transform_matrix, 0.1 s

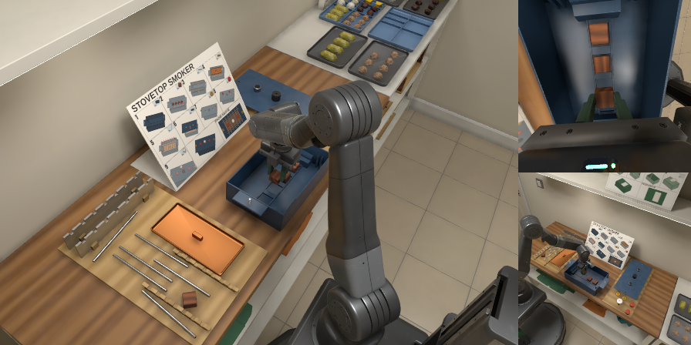R 443 -292 79, 0 1 -100, -100 3 0, 33. Base. Camera 95 477 1036, 31 -58 -75, -84 -54 7
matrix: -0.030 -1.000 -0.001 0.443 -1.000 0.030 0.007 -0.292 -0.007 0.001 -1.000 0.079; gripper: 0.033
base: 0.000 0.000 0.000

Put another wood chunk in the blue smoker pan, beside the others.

matrix: -0.030 -1.000 -0.001 0.443 -1.000 0.030 0.008 -0.292 -0.008 0.001 -1.000 0.076; gripper: 0.000
